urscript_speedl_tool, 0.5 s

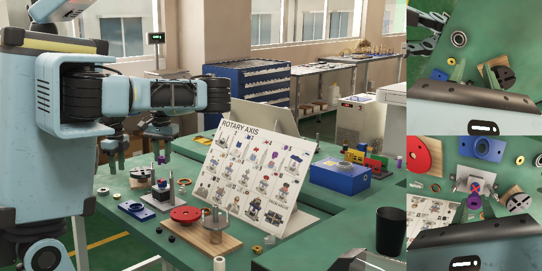R -147 476 1356, -1 100 1, -91 -1 42, 30. L -329 556 1471, 0 100 -1, 42 1 91, 40. Base. Camera 643, 0 28 96, 100 2 0

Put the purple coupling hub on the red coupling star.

speedl(in_tool([-0.001, 0.006, 0.080, 0.00, 0.01, 0.00]), a=5) # right
rq_move(255) # right
speedl(in_tool([0.000, 0.000, 0.000, 0.00, 0.00, 0.00]), a=5) # left
rq_move(162) # left
set_base([0.000, 0.000, 0.000])
